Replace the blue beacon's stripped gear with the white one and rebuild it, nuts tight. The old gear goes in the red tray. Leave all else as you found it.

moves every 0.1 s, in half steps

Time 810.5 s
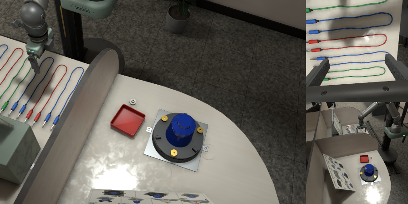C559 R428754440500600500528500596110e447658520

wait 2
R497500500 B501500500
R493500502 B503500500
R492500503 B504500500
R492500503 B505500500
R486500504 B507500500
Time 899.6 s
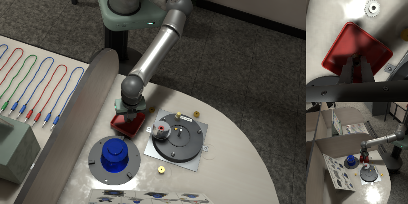C559 R513788401500600500597500523013e551707479

R500524500
R500518500499498499500
R500514500
R500508500500500500500
hold
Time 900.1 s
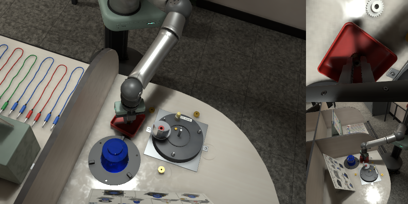C559 R513792401500600500597500524013e551708478

hold
R500500500500500500515
hold
hold
hold
R500484506e507498507
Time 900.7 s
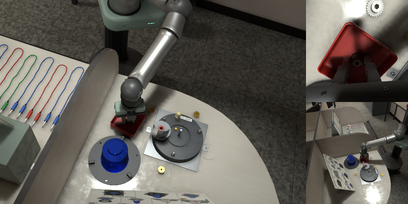C559 R512792401500600500597500524028e551708478

R504454517
R508448542
R512470573
R516496593e548464563
R517514594e548476560
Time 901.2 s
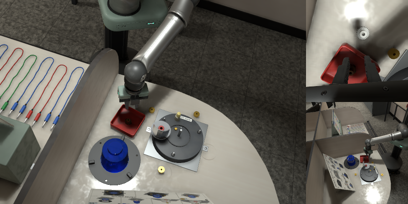C559 R515784416501600499597500524028e560699490

R510518569
R504508531
hold
hold
R499520501
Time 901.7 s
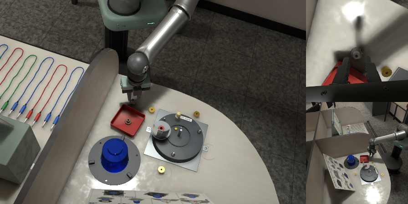C559 R517786425500600500597500524028e564696496

R497536503
R497534500
R500522500
R500512500
hold
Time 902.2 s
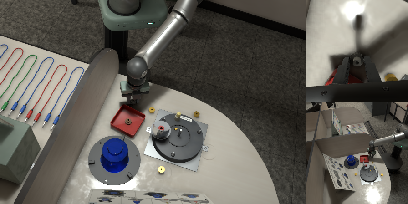C559 R516793425500600500597500524028e564699494

R500500500
hold
R500500500500500500472
hold
hold
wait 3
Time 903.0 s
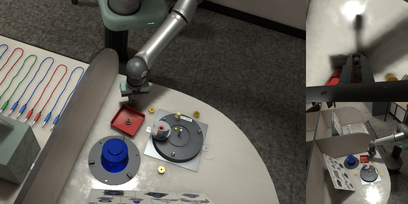C559 R516793425500600500597500524013e563699494

R501496499
R507478495e505498507
R518460489
R537452477
R555450463
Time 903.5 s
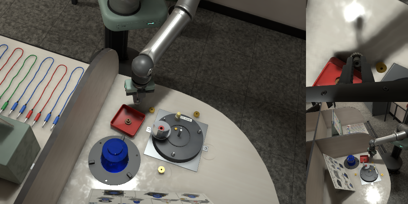C559 R522784421500600500597500523013e564697496

R567452456e506504505
R570458453e506512500
R571466451
R573470450
R575474450
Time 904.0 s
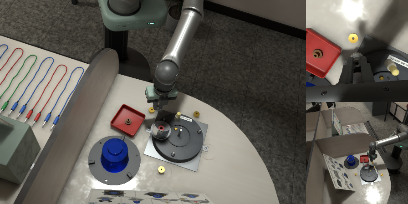C559 R542774408500600500597500524013e564700495

R577480451
R575488450e490534469
R575496450
R569514454
R555530463
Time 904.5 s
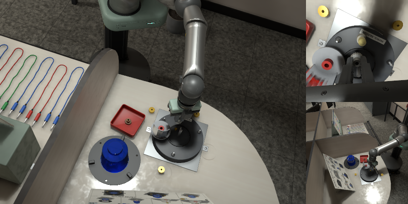C559 R562773394500600500597500524013e560709486

R533536476
R514534491
R503520497
hold
hold
hold
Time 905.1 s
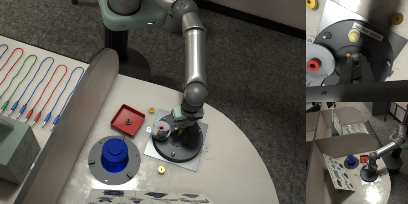C559 R565779392500600500597500524013e559714482

R500504500
R500508500
R501510501
R501510501
R500512500
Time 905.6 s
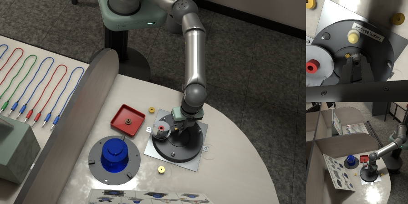C559 R566781392500600500597500524013e559715482

R500512500
R500510500
R500510500
R500512500
R500510500
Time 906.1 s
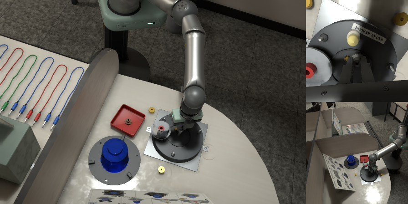C559 R566784392500600500597500524013e559716482

hold
hold
R500502500500500500515
hold
hold
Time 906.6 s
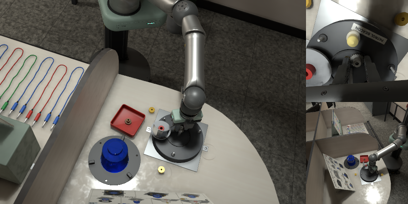C559 R566785392500600500597500524028e559716482

hold
R499492499
R496466499500494500500e497490500
R486444498500488500500e493478502
R469434493500482500500e483468495
R450434487500478500500
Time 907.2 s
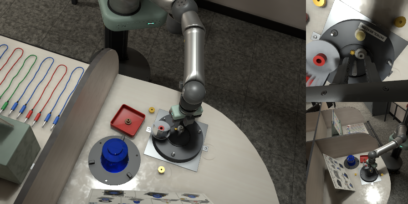C559 R562774392500600500595500532028e557712482

R436442485501478501500
R431454484501476501500
R438466485500472500500
R453478490500474500500
R474490496500486500500
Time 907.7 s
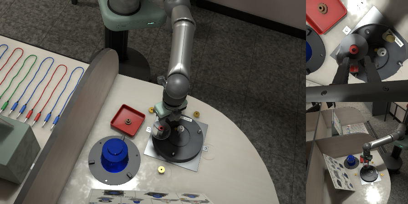C559 R547763388500600500585500552028e548705478

R493498499500496500500
hold
hold
R500500500500500500540
R500500500500500500540
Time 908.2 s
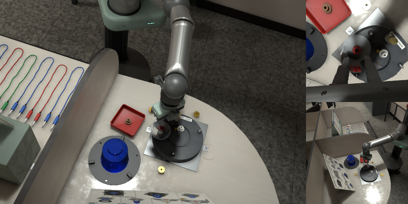C559 R545762388500600500583500555043e548704478

R500500500500500500540
R501500499500500500537
hold
hold
R499512501
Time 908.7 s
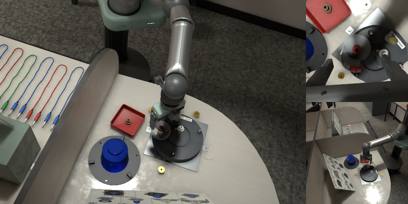C559 R545762387500600500583500555095e548704478

R500542500e513522501
R501568499e517536499
R501574499
R499562499
R500544500
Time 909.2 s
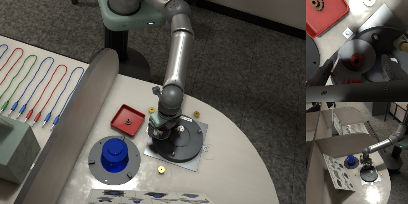C559 R545779387500600500583500555095e551712477

R499528501
R500512500
hold
hold
R500500500500500500460
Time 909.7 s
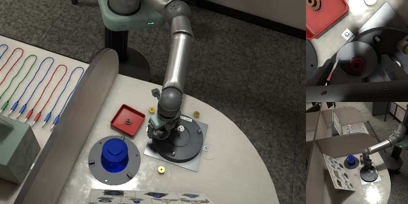C559 R545782387500600500583500555092e551713477

R500500500500500500460
R500500500500500500490
R500500500500500500490
R500500500500500500490
hold
R500498500
R501486501
R506466500
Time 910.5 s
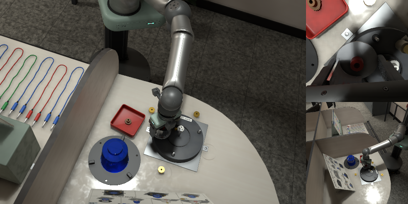C559 R545780387500600500583500555079e551712477

R515452498
R528450496
R539452495
R548456495
R554466495
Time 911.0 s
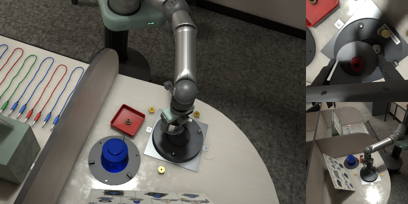C559 R555766386500600500583500555079e549709477

R554478495
R542496495
R527514497
R513516498
R504506498
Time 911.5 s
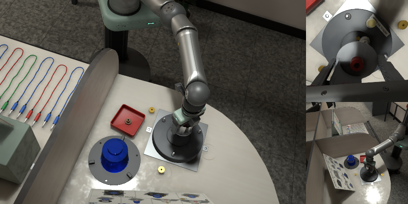C559 R564767385500600500583500555079e546713474

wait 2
R500500500
R500504500
R500510500
R500512500e507510504
R500510500
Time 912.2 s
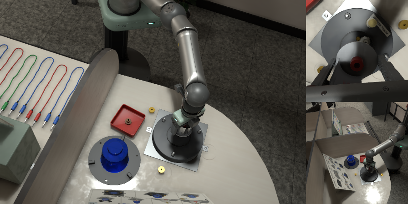C559 R563769385500600500583500555079e547714474

R501510501
R500512500
R500512500
R500510500
R500510500
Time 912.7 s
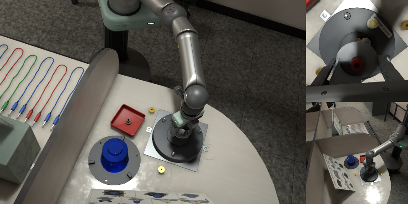C559 R564772385500600500583500555079e548715474

R500510500
R500510500
R500510500
R500512500
R500510500
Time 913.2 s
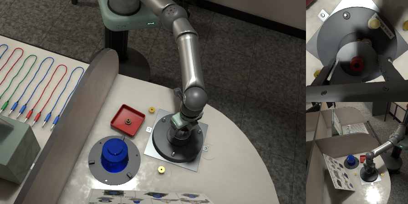C559 R564775385500600500583500555079e549717474

R500510500
R500512500
R500512500
R500510500
R500510500
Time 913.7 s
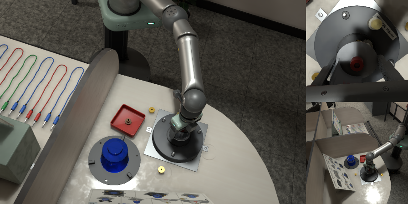C559 R564778385500600500583500555079e549718474

R500510500
R500510500
R500510500
R500512500
R500508500
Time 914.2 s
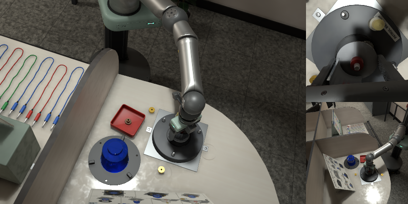C559 R564781385500600500583500555079e550719474

hold
R500500500
hold
hold
R500500500500500500516
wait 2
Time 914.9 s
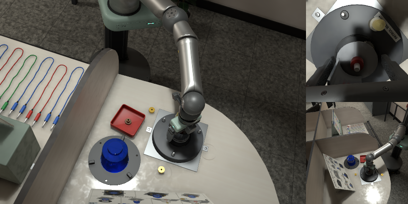C559 R564782385500600500583500555095e550719474

hold
R499492501500504500500
R494476503500514500500
R489466506500522500500
R478468512500528500500
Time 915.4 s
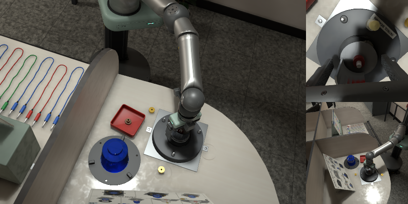C559 R562777386500600500590500545095e550716476

R473476521500532500500e527474527
R472482528500534500500
R477486531500534500500
R485488535500534500500
R496494537501534501500
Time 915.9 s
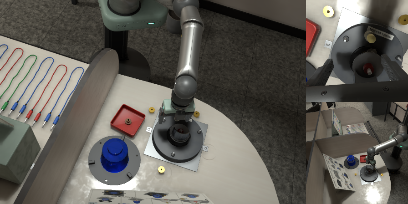C559 R556772395501600500599499513095e558708484

R507498536501534501500
R516498533500532500500
R523498531499532501500e531498531
R525500526501534501500e527508527
R522502517501534501500
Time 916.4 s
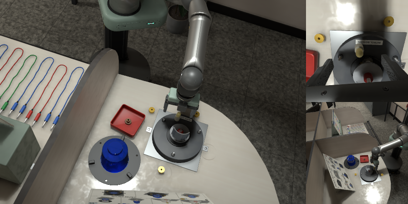C559 R561772403500600500598500480095e566706493

R513502509500526500500
R506500505500512500500
R501500501
hold
hold
R500526500500500500460
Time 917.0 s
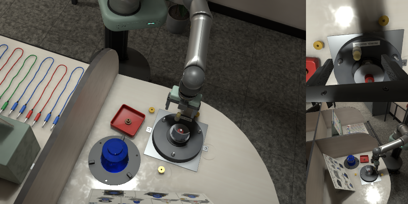C559 R562772404500600500596500471095e568707494

R500550500500500500460
R500554500500500500460
R500542500500500500476
R500532500e506522497
R500524500
